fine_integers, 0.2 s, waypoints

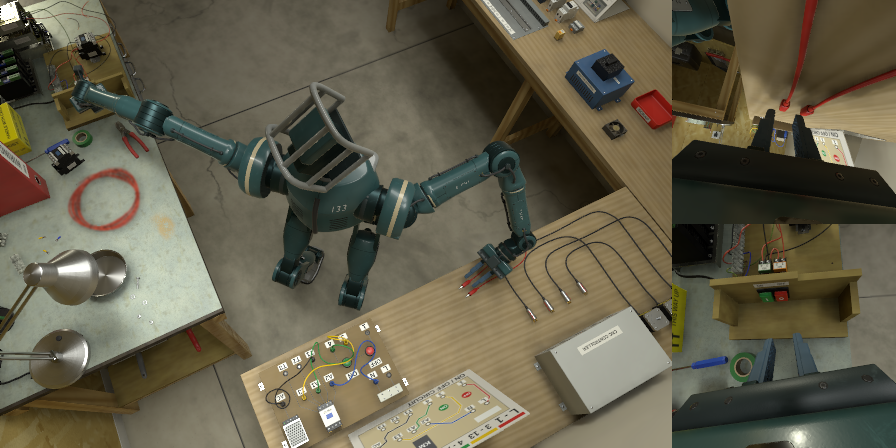R -36 -872 191, -32 -46 -83, -82 57 0, 26. L 89 514 31, 66 -48 -58, 58 81 -1, 26. Base. Camera 665 229 1532, -38 -12 -92, -33 94 1
-3585,-87155,19137,12059,-22868,3669,2578,8852,51407,3094,6715,21021,-3601,2578,0,0,0

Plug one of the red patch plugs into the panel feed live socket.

-3623,-87164,19121,12072,-22895,3690,2578,9179,51083,2147,6530,21122,-3429,2578,15,66,0
